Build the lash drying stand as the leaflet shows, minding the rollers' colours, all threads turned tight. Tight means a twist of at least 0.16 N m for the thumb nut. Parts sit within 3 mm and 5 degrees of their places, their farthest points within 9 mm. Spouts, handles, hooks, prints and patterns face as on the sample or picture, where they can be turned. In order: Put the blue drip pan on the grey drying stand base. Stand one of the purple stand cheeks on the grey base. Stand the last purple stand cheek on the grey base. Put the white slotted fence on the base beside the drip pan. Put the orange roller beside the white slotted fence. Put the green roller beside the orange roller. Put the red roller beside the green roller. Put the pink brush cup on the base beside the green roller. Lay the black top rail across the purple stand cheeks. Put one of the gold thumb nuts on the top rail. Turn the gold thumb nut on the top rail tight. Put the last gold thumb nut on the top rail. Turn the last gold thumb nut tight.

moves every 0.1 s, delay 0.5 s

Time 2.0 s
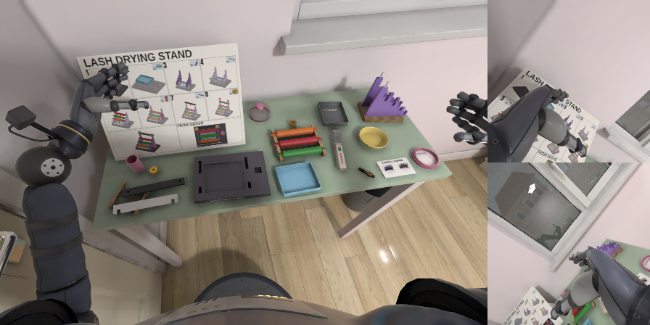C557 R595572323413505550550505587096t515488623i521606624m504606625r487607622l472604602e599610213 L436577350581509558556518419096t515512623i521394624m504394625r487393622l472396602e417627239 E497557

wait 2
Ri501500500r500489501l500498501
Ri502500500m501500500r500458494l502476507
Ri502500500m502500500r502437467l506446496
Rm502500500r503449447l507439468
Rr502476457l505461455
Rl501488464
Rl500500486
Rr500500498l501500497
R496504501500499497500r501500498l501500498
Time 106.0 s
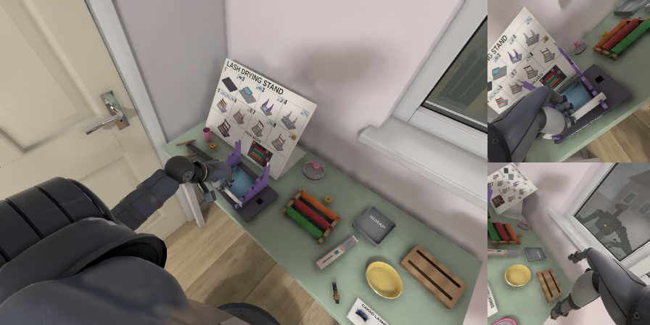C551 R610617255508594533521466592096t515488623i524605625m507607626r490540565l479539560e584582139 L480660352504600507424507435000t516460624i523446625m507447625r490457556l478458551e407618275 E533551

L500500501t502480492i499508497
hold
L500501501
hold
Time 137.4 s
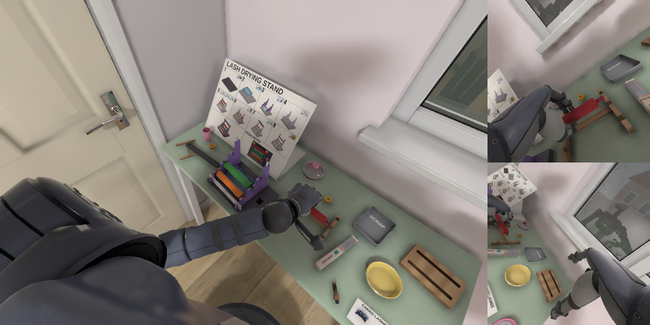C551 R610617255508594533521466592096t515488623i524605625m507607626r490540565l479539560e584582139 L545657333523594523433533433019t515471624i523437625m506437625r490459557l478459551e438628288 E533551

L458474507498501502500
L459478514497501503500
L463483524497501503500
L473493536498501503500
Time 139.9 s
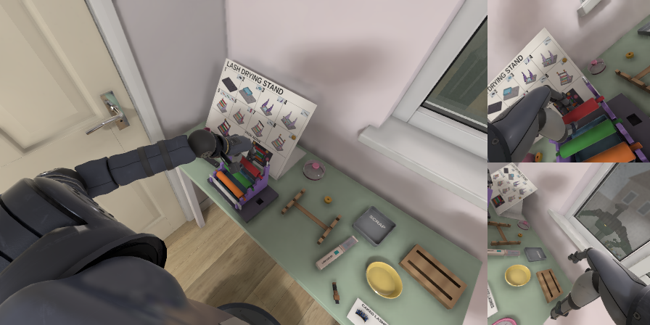C551 R610617255508594533521466592096t515488623i524605625m507607626r490540565l479539560e584582139 L498647368513598512426517435019t515471624i523437625m506437625r490457555l478458551e402598310 E533551

hold
Lt501491498i500505499m499504499
Lt500497500i500502500m500501500
Lt500501500i500499500m500499500
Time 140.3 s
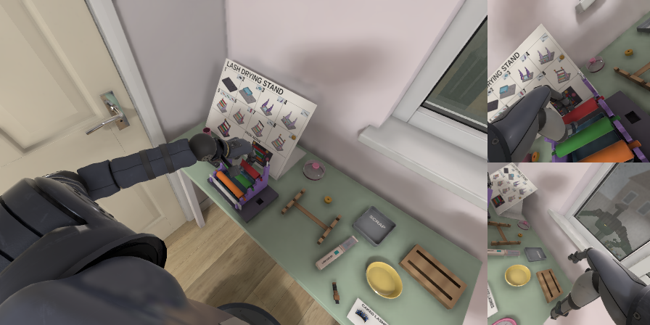C551 R610617255508594533521466592096t515488623i524605625m507607626r490540565l479539560e584582139 L498650368513598512426517435019t515471624i523437625m506437625r490457555l478458551e403599310 E533551

Lt500502500i499498500m500498500
Lt500503500i500497500m500497500
Li500497500m500497500
Li500496500m500497500r500501502l500501501
Lm500497500r500502504l500502504
Lt500501500r501503505l501503504
Lr500501506l501501505
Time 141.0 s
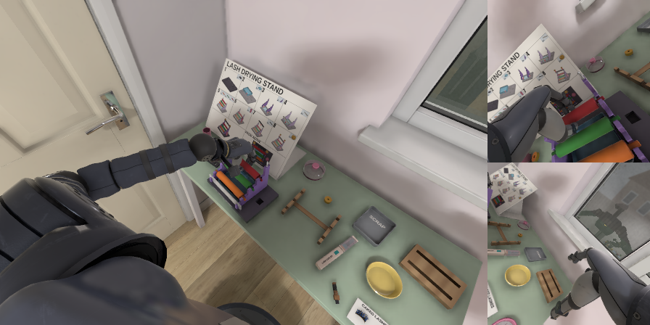C551 R610617255508594533521466592096t515488623i524605625m507607626r490540566l479539560e584582139 L498650368513598512426517435022t515473624i524435626m506435625r490457555l478458551e403599310 E533551

Lr500501503
Lt501501500r500500502l500500502
L500499500r500500502l500500502
L499495499r500500502
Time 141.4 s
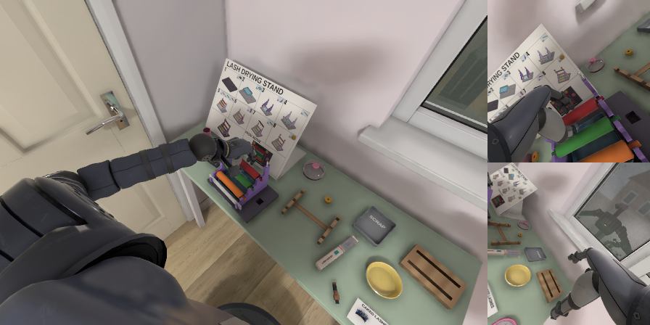C551 R610617255508594533521466592096t515488623i524605625m507607626r490540565l479539560e584582139 L498650368513598512426517435028t514475624i523431626m506431625r490458557l478459552e403599310 E533551

L498489499r500500502l501500502
L498484498r500500502
L497481498
L498483498
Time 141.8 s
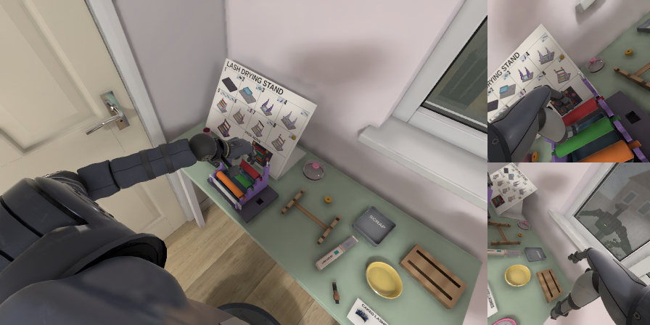C551 R610617255508594533521466592096t515488623i524605625m507607626r490540566l479539560e584582139 L498650368513598512426517435030t515475624i523431626m506430625r490460563l478461557e403599310 E533551

L499488498499500500500
L499494499
hold
L500500500
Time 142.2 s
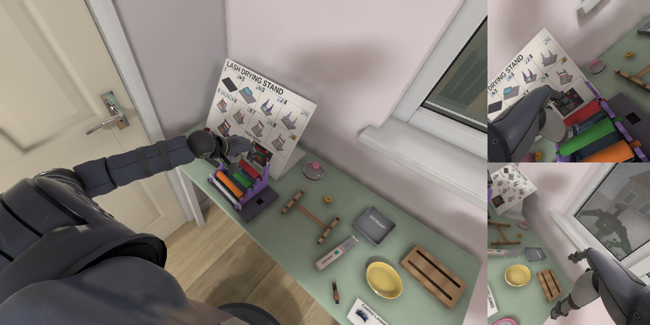C551 R610617255508594533521466592096t515488623i524605625m507607626r490540565l479539560e584582139 L497646368513598512426517435030t515476624i523431626m506430625r490460565l479461559e401597310 E533551

hold
L498500500t500505500i500495500m500496500
L488499500501500500500t500506500i500494500m500494500
L475499500502501501500
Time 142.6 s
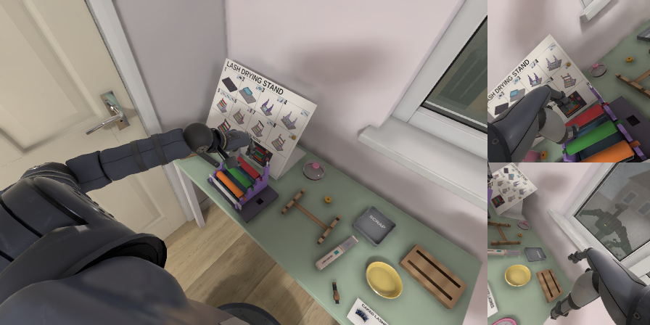C551 R610617255508594533521466592096t515488623i524605625m507607626r490540566l479539560e584582139 L496640367513599511426517435030t515476624i523431626m506430625r490460566l479461559e400594311 E533551

L461499500502501502500
L452499501502501502500e468446496
L451499508503501503500e475440501
L456500518503501504500
L466502531503502504500
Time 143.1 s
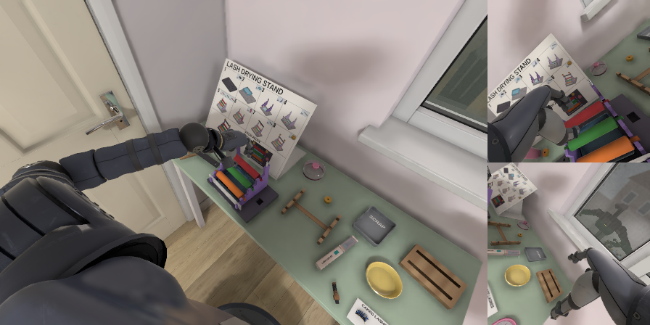C551 R610617255508594533521466592096t515488623i524605625m507607626r490540566l479539560e584582139 L492640367513598512426517435039t515480624i523426626m506426625r490460566l479461559e397592311 E533551

L475503541504502504500
L483504548504501504500
L489505550504501504500
L494505550504502504500
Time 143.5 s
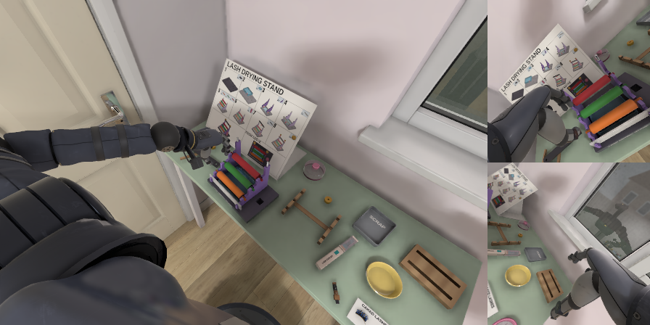C551 R610617255508594533521466592096t515488623i524605625m507607626r490540565l479539560e585582139 L473640370509598516424517437042t515482624i523425626m506424625r490460566l479461559e386571309 E533551

L495505550504502504500
L495507549504502504500
L495510545504501504500
L497514530503501502500
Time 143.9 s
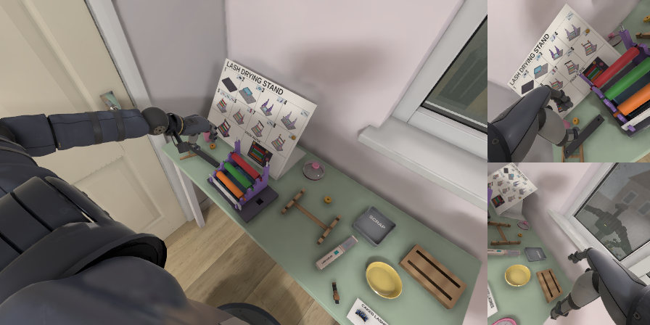C551 R610617255508594533521466592096t515488623i524605625m507607626r490540565l479539560e584582139 L462641388504598521422516440042t515482624i523425626m506424625r490460566l479461559e386566313 E533551

L498516514502501501500
L498510505
hold
hold
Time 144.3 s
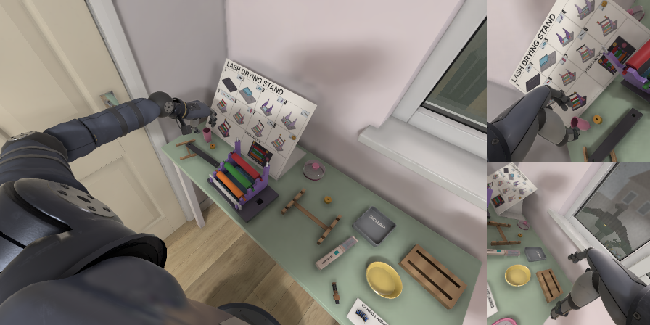C551 R610617255508594533521466592096t515488623i524605625m507607626r490540565l479539560e584582139 L459644410499597526419515443042t515482624i523425626m506424625r490460566l479461559e397581319 E533551

hold
hold
L499506501
L499512502500499501500
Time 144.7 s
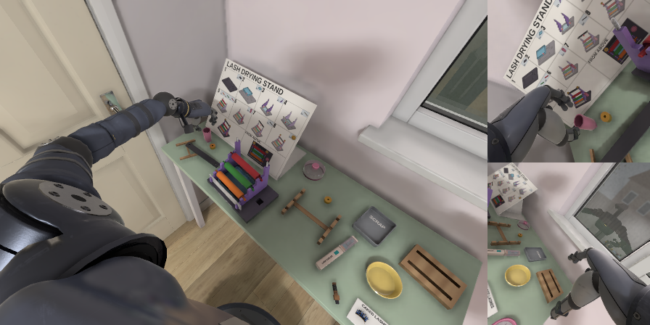C551 R610617255508594533521466592096t515488623i524605625m507607626r490540565l479539560e584582139 L459649417498596528419515444042t515482624i523425626m506424625r490460566l479461559e405587322 E533551

L499515504
L498516505
L499516505
L499513504
L500510502
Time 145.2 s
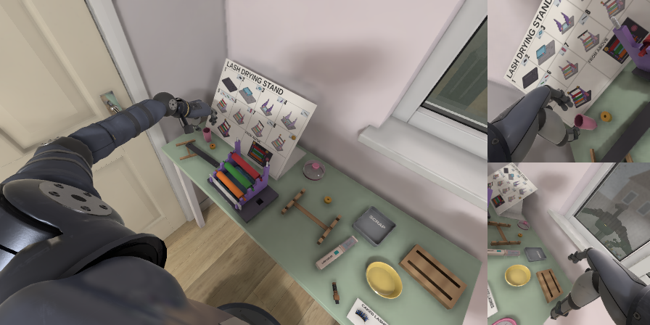C551 R610617255508594533521466592096t515488623i524605625m507607626r490540565l479539560e584582139 L458650417498596528419515444042t515482624i523425626m506424625r490460566l479461559e406588322 E533551

L500506502
L500503501
hold
hold
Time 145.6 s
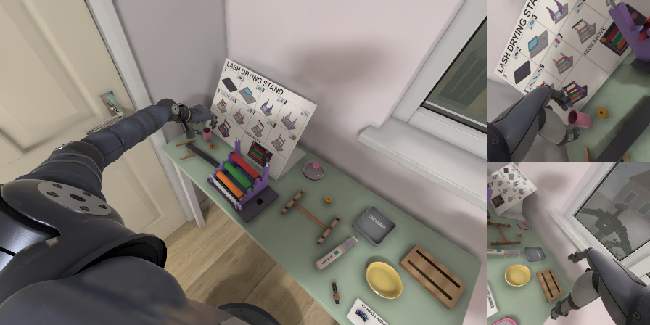C551 R610617255508594533521466592096t515488623i524605625m507607626r490540566l479539560e584582139 L458657419497596528419514443042t515482624i523425626m506424625r490460566l479461559e410592323 E533551

hold
Lt500492500i500509500m500508500
Lt500488500i500513500m500512500
Lt500488500i500513500m500512500
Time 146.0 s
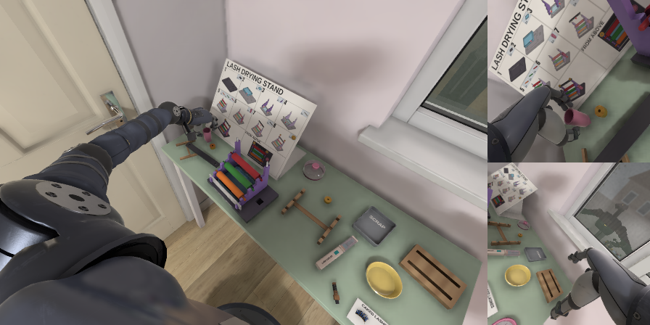C551 R610617255508594533521466592096t515488623i524605625m507607626r490540566l479539560e584582139 L458660420497596528419514443042t515482624i523425626m506424625r490460566l479461559e413593323 E533551

Lt500494500i500504499m500505500
L500500500t501496499i500504499m500501499
Lt501488497i499507498m500504498r500500498l500500498
Lt502481494i498510497m500508496r500500497
Lt502480494i498511497l501500497
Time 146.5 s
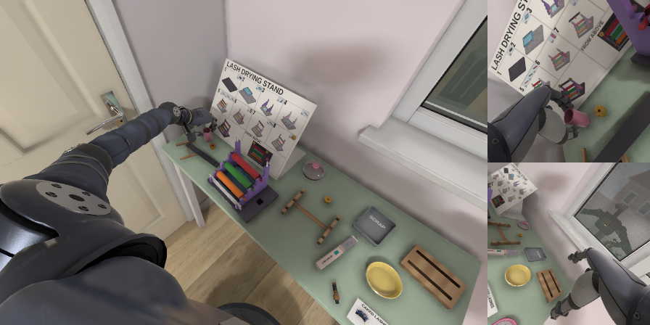C551 R610617255508594533521466592096t515488623i524605625m507607626r490540566l479539560e584582139 L458660420497596528419514443029t515476624i523432626m506431625r490460566l479461559e413593323 E533551

Lt502479493i498513496m499510496r500500497
Lt502479494r500500497l501499498
Ll500500498
Lm500509497r500500497l500500498
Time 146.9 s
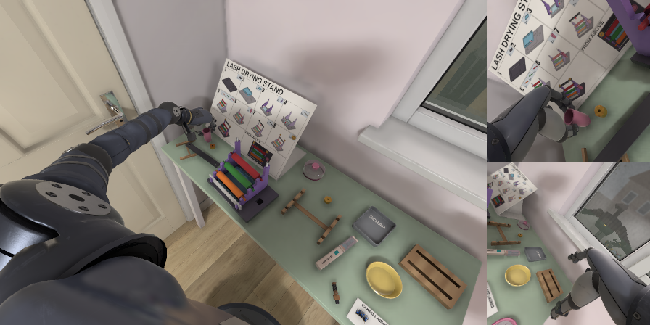C551 R610617255508594533521466592096t515488623i524605625m507607626r490540565l479539560e584582139 L458660420497596528419514443026t515475625i524434626m506434625r490460565l479461559e413593323 E533551

hold
L500496500r500499497l500499498
L500491500
L502483497
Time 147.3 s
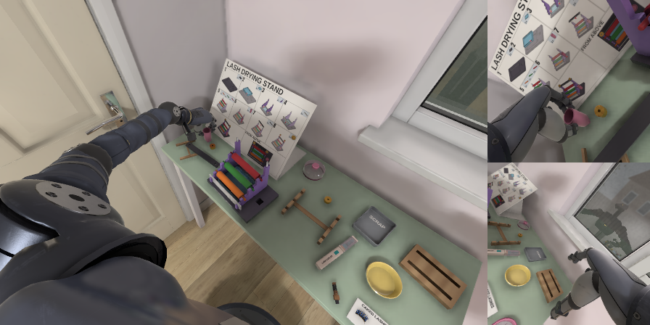C551 R610617255508594533521466592096t515488623i524605625m507607626r490540565l479539560e584582139 L458660420497596528419514443024t515474624i524434626m506435625r490460562l479461556e413593323 E533551

L506474490i498513496m500508497r499499498l500499498
L512470481500499500500
L519470471
L524470465500499500500r500498499
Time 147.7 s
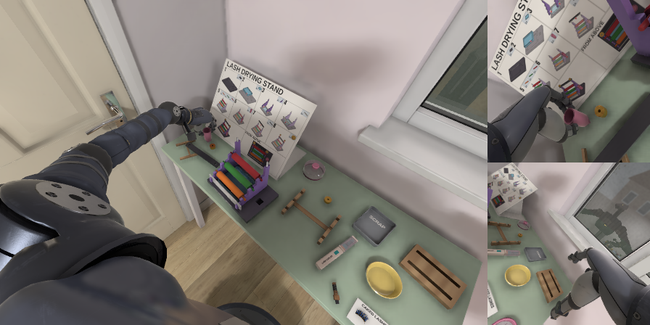C551 R610617255508594533521466592096t515488623i524605625m507607626r490540566l479539560e584582139 L458659420497596528419514443024t515474624i524434626m506435625r490460559l479460553e412593323 E533551

L525470464499498500500
L526472464499498499500
L526474463
L526478461500498500500
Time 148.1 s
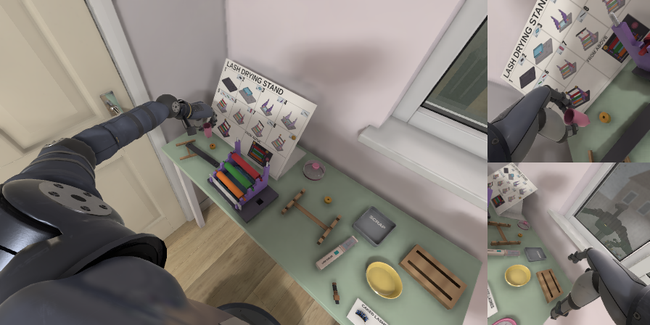C551 R610617255508594533521466592096t515488623i524605625m507607626r490540565l479539560e585582139 L461649415496596528419514442024t515474624i524434626m506435625r490458556l478459551e405587322 E533551

L527482460
L529487458499498500500
L530492458499498500500
L530497458
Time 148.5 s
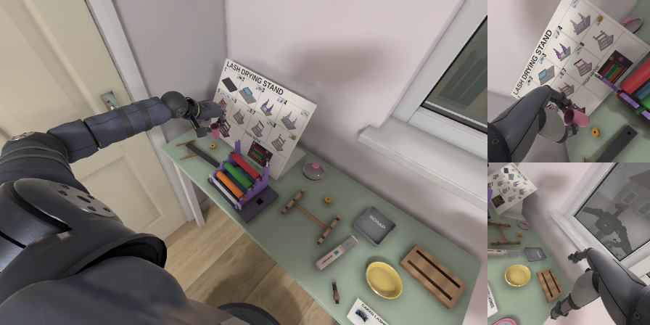C551 R610617255508594533521466592096t515488623i524605625m507607626r490540566l479539560e584582139 L471636400496596528421514441024t515474624i524434626m506435625r490457556l478459551e397580319 E533551

L529500457499498500500
L529500457
L530500457500498500500
L529505458
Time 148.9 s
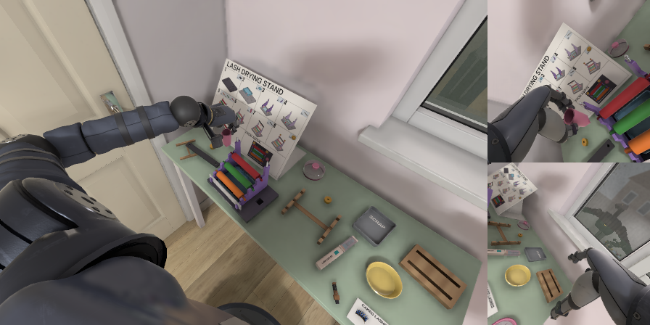C551 R610617255508594533521466592096t515488623i524605625m507607626r490540565l479539560e585582139 L483628382495596528422514439024t515474624i524434626m506435625r490457556l478459551e396581317 E533551

L527514460500499500500
L522526467500499500500
L514539479499499500500
L507545489
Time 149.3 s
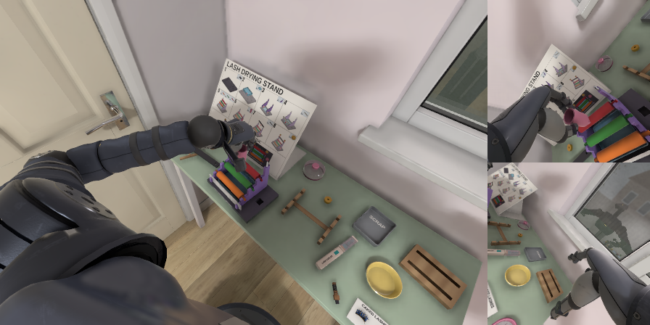C551 R610617255508594533521466592096t515488623i524605625m507607626r490540565l479539560e584582139 L494627366494596528424514436024t515474624i524434626m506435625r490457556l478459551e402592316 E533551

L503543496500500500500
L500534499
L499522500
L500512500
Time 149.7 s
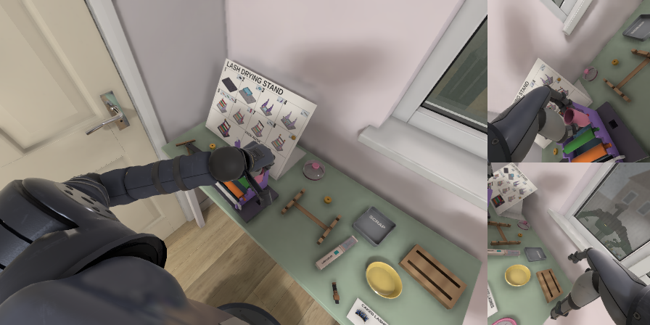C551 R610617255508594533521466592096t515488623i524605625m507607626r490540566l479539560e584582139 L508633346494596528426514435024t515474624i524434626m506435625r490457556l478459551e413606311 E533551

hold
hold
hold
hold
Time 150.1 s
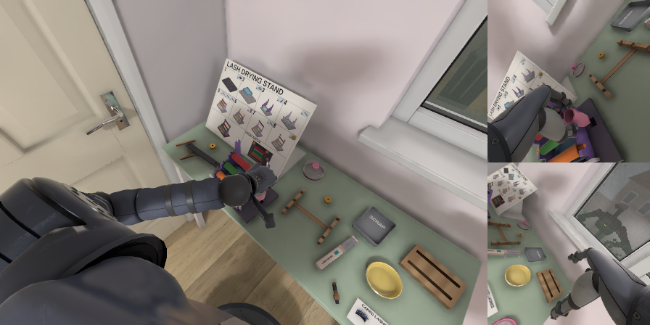C551 R610617255508594533521466592096t515488623i524605625m507607626r490540565l479539560e584582139 L510651344493596527426513434024t515474624i524434626m506435625r490457556l478459551e415612304 E533551

hold
L500500500499500500500
L499501501497500499500
L499502503496499499500t503479494i498514496m500507498
L499503503496499499500
L500504501497499499500
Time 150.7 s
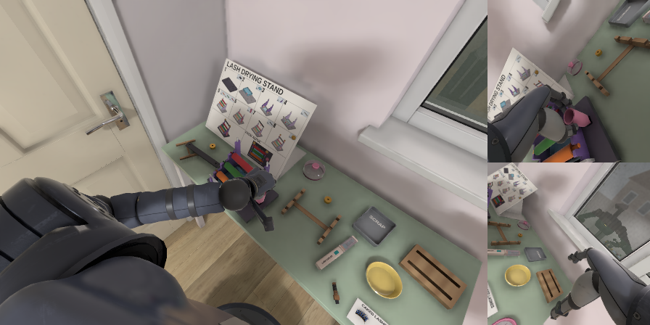C551 R610617255508594533521466592096t515488623i524605625m507607626r490540566l479539560e584582139 L510654344493596527426514434024t515474624i524434626m506435625r490457556l478459551e414613303 E533551

L500505500
L500505500
L500505500e499499502
L500505499
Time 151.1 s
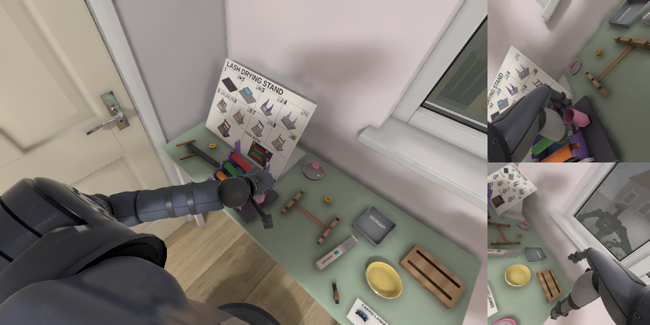C551 R610617255508594533521466592096t515488623i524605625m507607626r490540565l479539560e584582139 L509655344494597524426512433024t515474624i524434626m506435625r490457556l478459551e414612304 E533551

L499505500
L499505500
L499505500
hold
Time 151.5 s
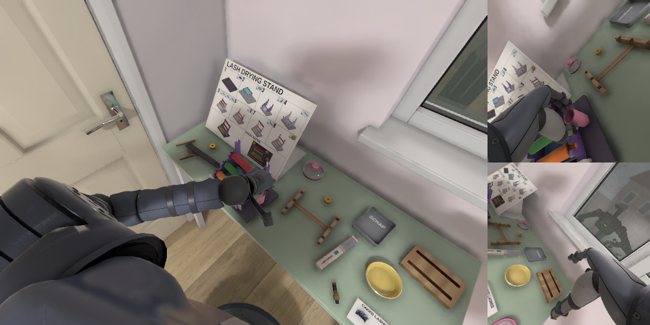C551 R610617255508594533521466592096t515488623i524605625m507607626r490540565l479539560e584582139 L509657344495598521427511432024t515474624i524434626m506435625r490457556l478459551e414612304 E533551

hold
hold
hold
L500504500
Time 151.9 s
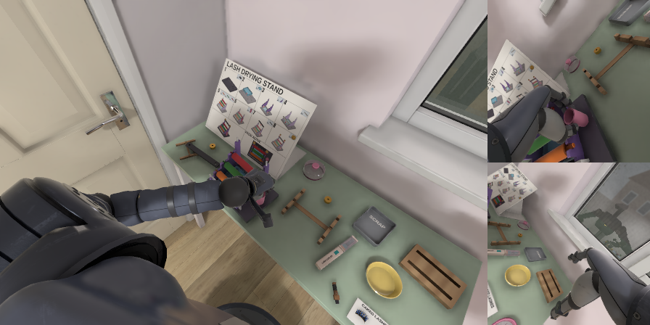C551 R610617255508594533521466592096t515488623i524605625m507607626r490540565l479539560e584582139 L509658344495598521427511432024t515474624i524434626m506435625r490457556l478459551e414612304 E533551

L500506500
L499506500
L499507500
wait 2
L500503500t503484496i498511497m501505498
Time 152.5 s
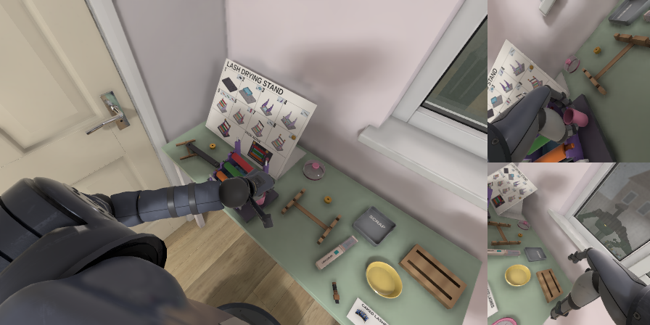C551 R610617255508594534521466592096t515488623i524605625m507607626r490540566l479539560e584582139 L510659345495597522427511432023t515474624i524435626m506436625r490457556l478459551e414612304 E533551

L500500500t501495499i499504499m500502499
Lt500501500i500499500m500499500
L500500500t500502500i500498500m500498500
L500495498t500503500i500497500m500497500
L501488496501501501500t500504500i500496500m500496500
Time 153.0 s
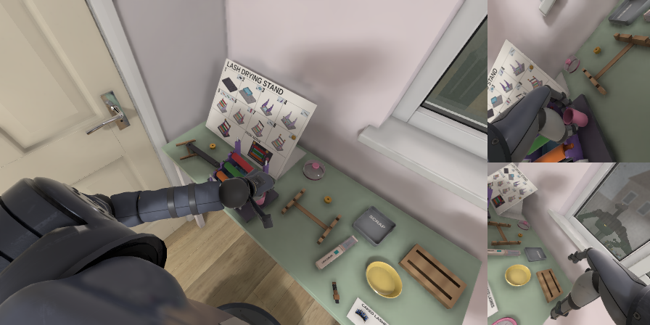C551 R610617255508594534521466592096t515488623i524605625m507607626r490540565l479539560e585582139 L510659345495597522427511433023t514474624i524434626m506436625r490457556l478459551e414612304 E533551

L502481495502501502500t500506500i500493500m500493500r500502504l500500503
L502477493503500502500t501503500i500495499l500501503
L502480494502500502500r500502507l501502506
L501487496r500500504l500501504
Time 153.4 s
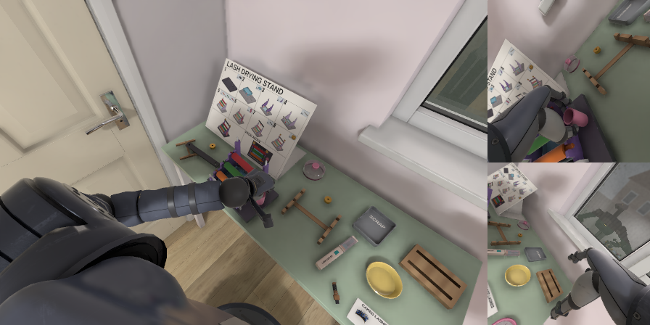C551 R610617255508594533521466592096t515488623i524605625m507607626r490540566l479539560e584582139 L509658344494598521427511432028t514476624i524432626m506434625r490457556l478459551e414612304 E533551

L500494498r500500504l500500503
Ll500500502
Lr500500502
L500500500r500500502
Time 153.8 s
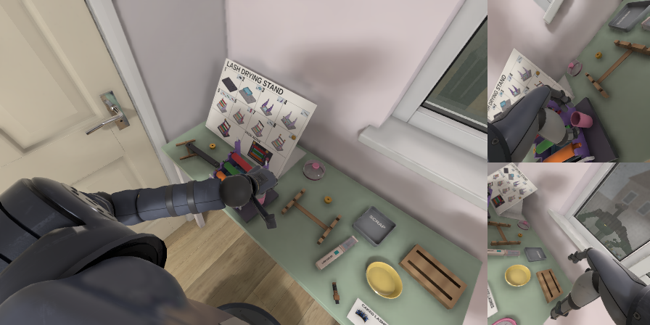C551 R610617255508594533521466592096t515488623i524605625m507607626r490540565l479539560e584582139 L510650342492597524426511433039t515481624i524426625m506427625r490459559l478459553e415612305 E533551

L500498500t500497500i500503500m500503500r500501502l501501502
L499488501t500495499i499502500m500502499r500501501l501500501
L496477504500499500500t500497500i500502500m500502500
L489469512t500495499i500502500m500502499
L480467521499498499500t501489498i500505499m500506499r500500497l500500498
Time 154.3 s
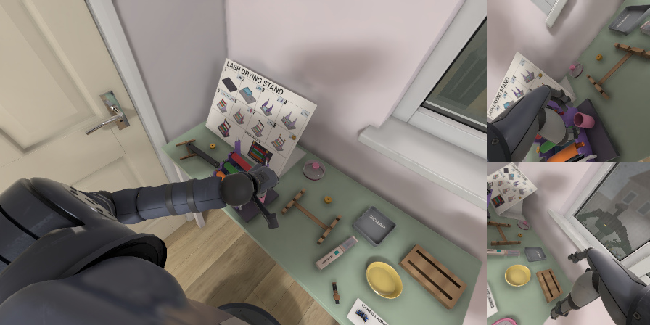C551 R610617255508594533521466592096t515488623i524605625m507607626r490540565l479539560e585582139 L510648341492597524426510433039t515481624i524426625m506426625r490459564l478460558e416612306 E533551

L471476528498497499500t500498500i500501500m500501500r500500501l500501500
L466487533498497499500t500493499i499504500m500504500r500500499l500500499e468466509
L464495536498497498500t499507502i500498501m501497501r500500502l500500501
L464498537497497498500l500500501
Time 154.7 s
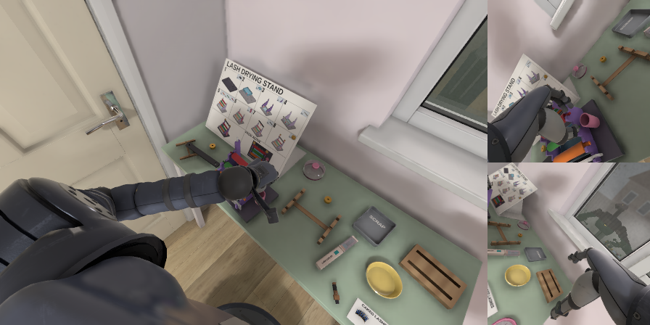C551 R610617255508594533521466592096t515488623i524605625m507607626r490540566l479539560e584582139 L509641342492597524427511433033t515477624i524428625m506428625r490460566l479461559e416611307 E533551

L464502537497497498500r500500501
L465505537498497498500t500503500
L465510535498497499500
L466515534498497499500
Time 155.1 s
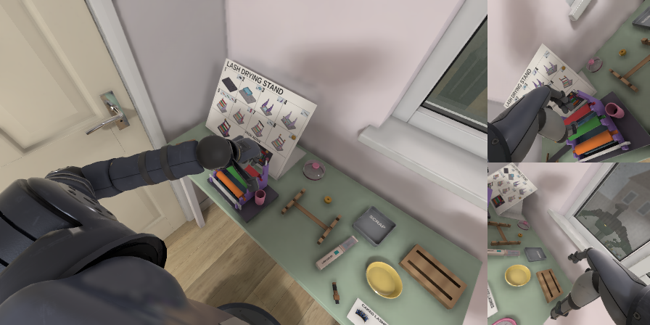C551 R610617255508594533521466592096t515488623i524605625m507607626r490540566l479539560e584582139 L496632355492597522430510430023t516470623i523432625m506432624r490460565l479461558e405599312 E533551

L468521533498497498500
L469526532499497498500
L470529530499498499500
L472531528498498499500
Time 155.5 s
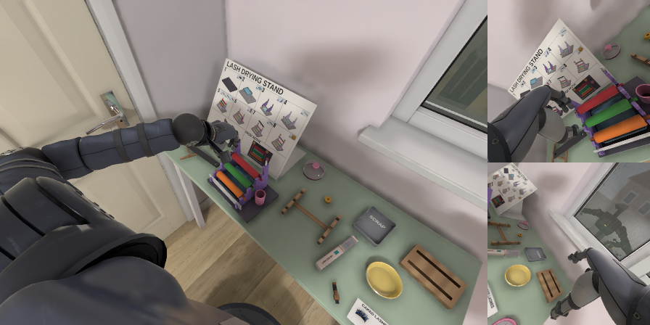C551 R610617255508594533521466592096t515488623i524605625m507607626r490540566l479539560e584582139 L480633371494598517433509426032t515477625i524429625m507429625r490460566l478461560e394584313 E533551

L474532527499497499500
L476532524499498499500
L485528516
L493520508500499500500
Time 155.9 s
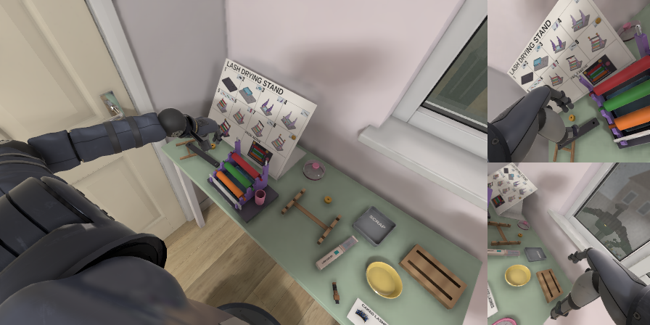C551 R610617255508594533521466592096t515488623i524605625m507607626r490540565l479539560e584582139 L466643385496599514436508423033t515477624i524429625m507429625r490460566l478461560e391579312 E533551

L498511502
hold
hold
hold
